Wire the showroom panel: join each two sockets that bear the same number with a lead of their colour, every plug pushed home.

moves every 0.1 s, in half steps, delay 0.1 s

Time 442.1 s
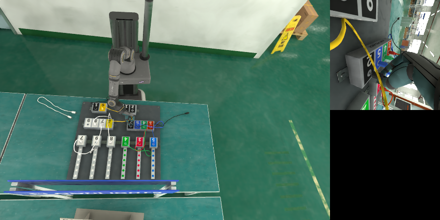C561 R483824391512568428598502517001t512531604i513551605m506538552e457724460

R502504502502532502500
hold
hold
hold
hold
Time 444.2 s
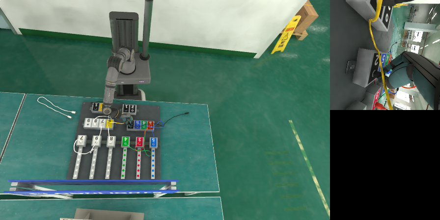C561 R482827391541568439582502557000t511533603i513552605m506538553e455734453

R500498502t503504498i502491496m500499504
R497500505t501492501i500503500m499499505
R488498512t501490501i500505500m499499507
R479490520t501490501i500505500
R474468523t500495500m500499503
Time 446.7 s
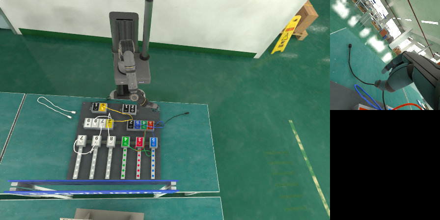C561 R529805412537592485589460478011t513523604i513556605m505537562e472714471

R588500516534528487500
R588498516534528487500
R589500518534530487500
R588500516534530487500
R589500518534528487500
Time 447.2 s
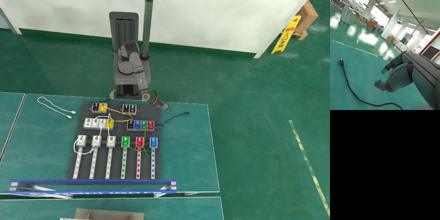C561 R552805417545589503576464446011t513523604i513556605m505537562e478716470

R589500518536528487500
R589500518536528487500
R588500516534528487500
R589502518534528487500
R586510516535528489500
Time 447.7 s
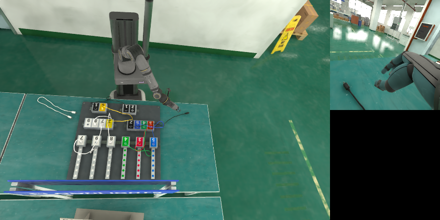C561 R570805421554583515560474425011t513523604i513556605m505537562e486720468

R585520517537528489500
R572538515534528487500
R555554512532528488500
R532572506525522491500
R514580501515514495500
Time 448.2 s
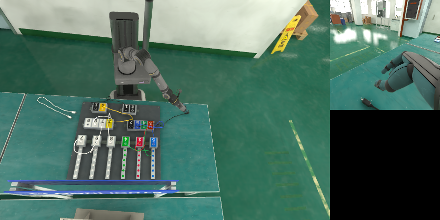C561 R589810425565572523541493409011t513523604i513556605m505537562e497728467

R502574500
R500558500
R498534498
hold
hold
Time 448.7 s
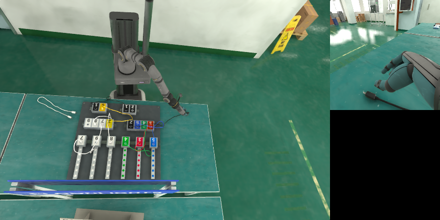C561 R593825425569568525533500406011t513523604i513556605m505537562e504738464

hold
R498498500
hold
hold
R496498501
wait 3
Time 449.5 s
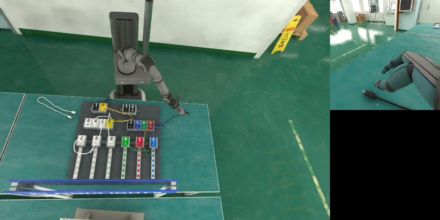C561 R592826425569568524533500406011t513523604i513556605m505537562e504738464

R501508508
R507520517500502500500
R511538526500504500500
R512552530
R509558525500504500500
R505556517
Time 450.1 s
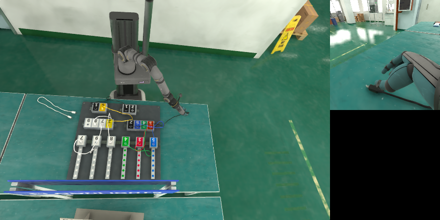C561 R594832429569568523532500405011t513523604i513556605m505537562e508741466

R502544510
R501530504
R500516500
R498506500
hold
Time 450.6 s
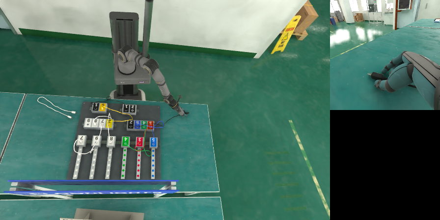C561 R595841432569568523531500405011t513523604i513556605m505537562e512748467

hold
hold
R500500498500498500500t499502500i500498500
R501500496500496500500t499504500i500496500
Ri500495500
Rt499505500i500495500
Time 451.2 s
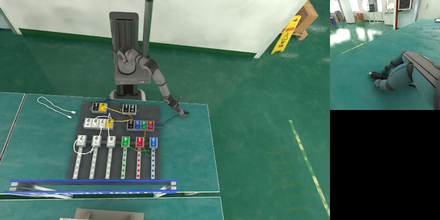C561 R595841432569568523531500405010t513524604i513555605m505537562e511748466

Rt499505500i500495500
Rt499505500i500495500
Rt499503499i500497499
R498498500t500509497i502491497m500500498
R498484500t501516494i503485494m500500497
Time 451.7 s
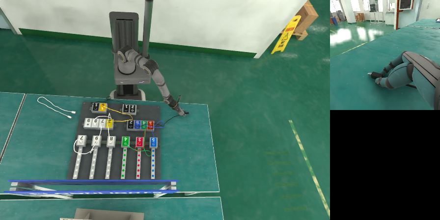C561 R595841431569568524532500405003t513528605i513550606m505537562e511748466

R498466500t501518493i503483493
R498440498t501511496i502489496m500500497e490456512
R498422498500498500500t500506498i500493497e483442515
R498406498500494510500i501493497m500500497
R494400499500490522500t501507498
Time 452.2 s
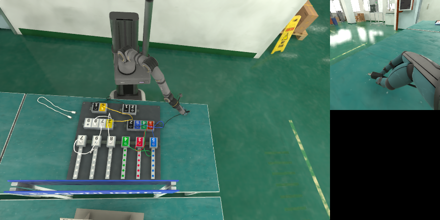C561 R595835431569568524532500405001t513529604i514550605m505537559e509741468

R481404497500486533500i501493498m500500497
R467416496499484539500
R452430495496484542500t501509497i501491497m500500498
R444440496494484544500t501511496i502489496m500500498
R440452497492486542500t501513496i502488496m500501498
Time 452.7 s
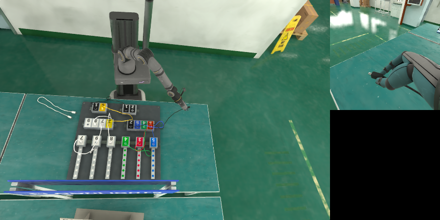C561 R590814431549582529541508409002t513529604i513550605m505537555e500727470

R438462497492488542500t502514495i503486495
R438474497490488543500t502516495i503485494
R440482497487488541500t502516494i503484493
R440490497483488540500
R440494497481488540500t502513495i500486494
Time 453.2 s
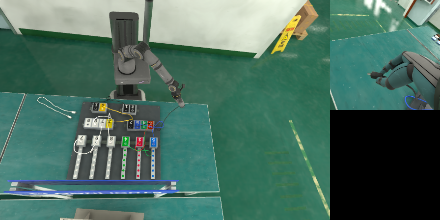C561 R576807431517595525546515412001t513529604i516549605m505538553e494719474

R439498499481486538500t502512496i498488495
R439498499478486537500t503510497i498490496
R439498499476486535500t503509497i500492497
R439498499474484533500t502507498i501494498
R439498499473482531500t501508498i501493498
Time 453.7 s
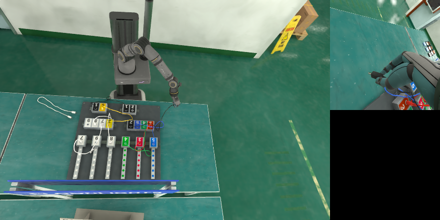C561 R562806430487599510550515415002t514529604i513549605m505538553e494715481

R439500499473480531500t500507498
R437500502473480529500
R437502502473478528500
R437502502472476526500
R435502500472474526500
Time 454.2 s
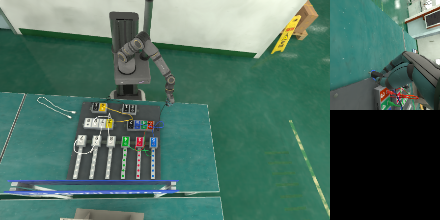C561 R548806429465593486560510420002t515529604i513550605m505538553e493712488

R435502500474472523500
R437502500475472521500
R447502502479472518500
R460500501483476517500
R474500501486480515500
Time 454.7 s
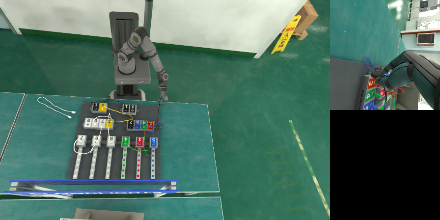C561 R534806429456581460574507433002t515529604i513550605m505538553e489708494

R482500499490486510500
R490502500495490505500
hold
hold
hold
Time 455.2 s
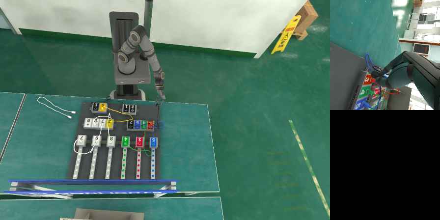C561 R530806429456574450580508441002t515529604i513550605m505538553e488707495

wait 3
R497500496
hold
hold
Rt499506498
hold
hold
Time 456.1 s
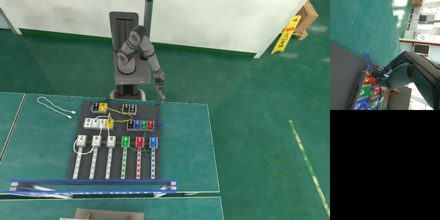C561 R530807428456574450580508441003t514529604i513550605m505538553e488707495

hold
B500498500
B499490500
R498498498 B498476500
B496461500
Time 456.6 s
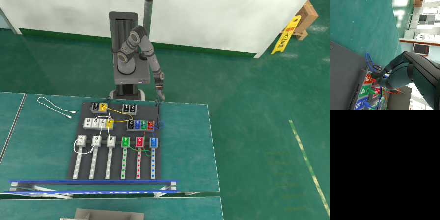C561 R528807428456574450580508441003t513528604i513550605m505538553e486707495

B495450500
B495443500
B495442501
B495444501
B496451500
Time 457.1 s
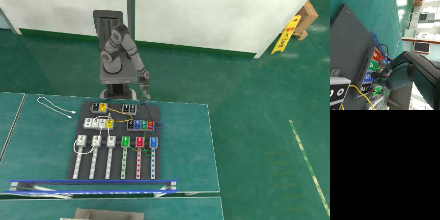C561 R499806426456575450580508441003t513528604i513550605m505538553e460707493

B497462500
B498476500
hold
hold
hold
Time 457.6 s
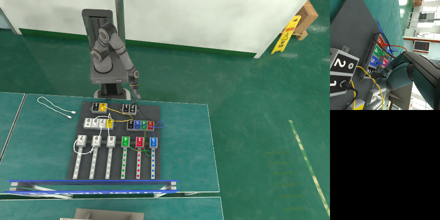C561 R485806425456575450580508441003t513528604i513550605m505538553e442707492

hold
hold
R496510499496500501500
R498524498492500499500
R496542499484500499500
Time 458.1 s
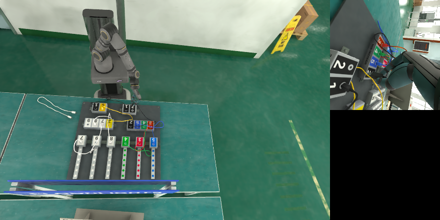C561 R485807425456574449580507441003t513528604i513550605m505538553e443707492

R496552499479500498500
R498554498479500498500
R498552498483500497500
R498542498489500498500
R498532498
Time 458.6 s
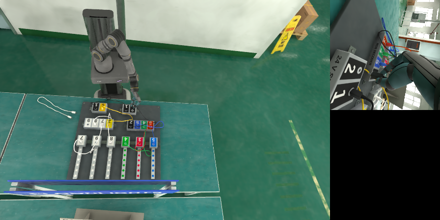C561 R485818425456567440580498440003t513528604i513550605m505538553e453714487

R498518498498498500500t501507498
hold
hold
hold
R498502498506502501500
R500506498510502500500
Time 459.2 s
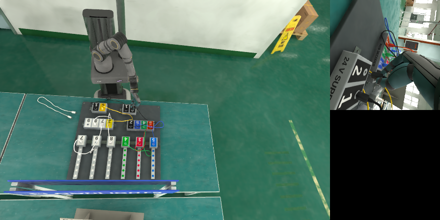C561 R485821425457566438581497441003t513528604i513550605m505538553e457717485

R500506498510500500500
R500506498
R498506498
R498506498
R498506500
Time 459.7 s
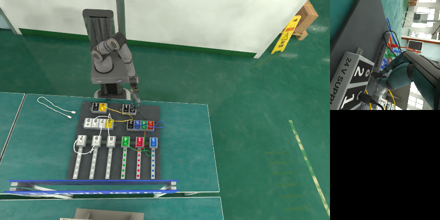C561 R485823425457569442580501441003t513528604i513550605m505538553e456717485

R498506500500502500500
R500506498500516500500
R501506496500530500500t502508498
R503506495500542500500t503510497i502490497
R503506495500546500500t503511497i502488496
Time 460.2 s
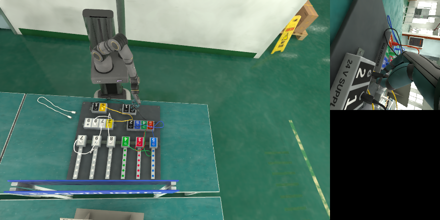C561 R485824425454569444577500437003t513529604i513550605m505538553e458719484

R501506496500546500500t503513496i502487495
R499506494502546500500t503515495i502485494
R499504494502546500500t504516494i503484493
R499504494502544502500
R497504496500530502500
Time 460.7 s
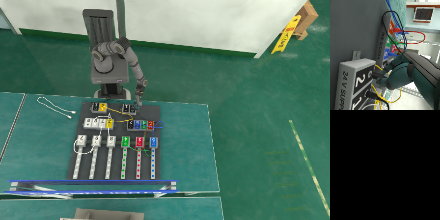C561 R485824424437569465549500413002t512529604i513549605m505538553e463724482

R498504498500516500500
hold
hold
hold
R496506501502486500500t505524489i505476488
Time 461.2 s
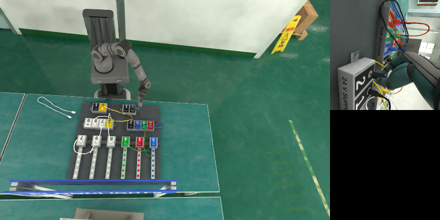C561 R485825424432569473537500407001t513529604i513549605m505538553e465726481

R494508503502474500500t506530484i506471483
R493512505500464500500t506530484i506470483
R491514506500460500500i507470482
R491516506500460500500
R491518506502460502500
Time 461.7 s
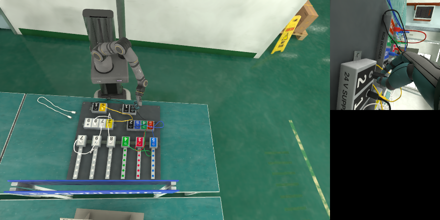C561 R485825424438568461553500415000t512531604i513549605m505538553e463723483

R489518506502460502500
R489516504502460502500
R489516504502458500500
R489516504504462499500
R491516504504472501500t504529484
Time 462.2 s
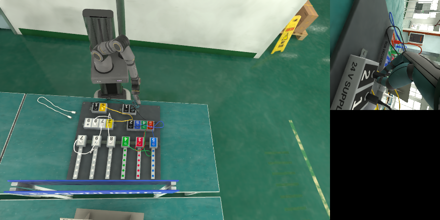C561 R485826425453568444576499435000t513531603i513550605m505538553e461720484

hold
hold
hold
hold
Rt505529483i508465479
Rt505530483e493506475
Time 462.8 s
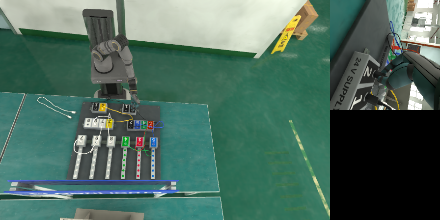C561 R484827425459568439583500444000t512533603i513552605m505538553e459719484

Ri508464478e480506457
Re471508444
Re469512443
Re467514443
R496514499502496502500e465516445
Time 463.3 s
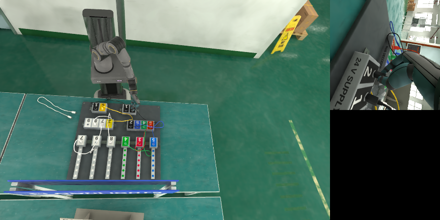C561 R484827425459568439583500444000t512533602i513552605m505538553e455719476

R495514497502486502500e468510457
R493516497504472501500
R491516498504464501500
R491518498504460501500
R491518498504460501500
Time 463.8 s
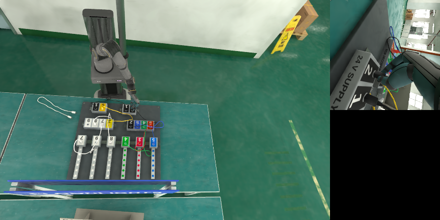C561 R484827425465568435588500453000t512533603i513552605m505538553e447720470

R491518498502460502500e440512450
R493516497502472502500e437518447
hold
R495514495502494502500
hold
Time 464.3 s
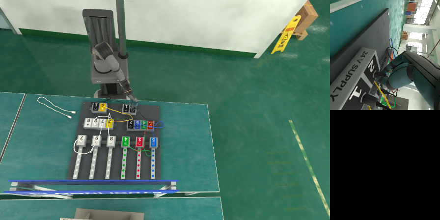C561 R484827425483568428597500477000t512533602i513552605m505538553e437720463

hold
R497506496t504525487i506470484
R496500499t501510496i502487496
R496500501t500499500i500501500
R497500505
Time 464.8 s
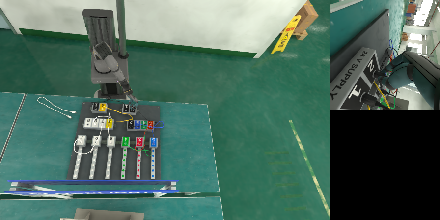C561 R484827425484568429598500478000t512533603i513553606m505538553e437720464

R499498514t500498500i500501499
R498492525t500498500i500500499
R498470533t500496500i500502499
R498446535500502502500
R499422537499510506500t500495501i500501500m500500503
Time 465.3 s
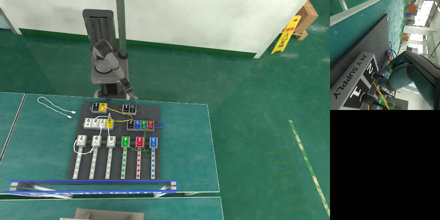C561 R483825429484568429598501478004t512530603i512556605m505538553e436718466

R495412538498520513500t500495501m500498506
R486422533499528518500t501495501m500498506
R478438526500534522500t501497501i500499500m500500504
R470460514503536526500t501498501m500501503
R465478507505538528500m500501503
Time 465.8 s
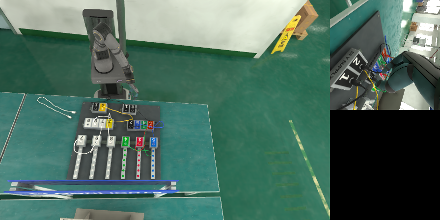C561 R480808437464565433592512462011t512523604i512557605m505536559e433706488

R461492499507538527500m500500502
R458498496509538527500m500500502
R458502494511538526500
R458502494513538526500
R458502492515538526500
